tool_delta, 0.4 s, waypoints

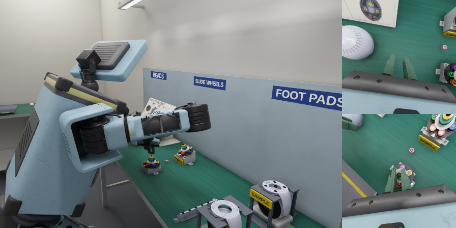R -98 470 1075, 9 84 54, 99 0 -17, 12. L -195 484 1296, 45 87 21, 43 0 -90, 23. Base. Camera 578, 0 24 97, 100 -1 0

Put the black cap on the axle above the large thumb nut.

R494500508500499500488 L500500500
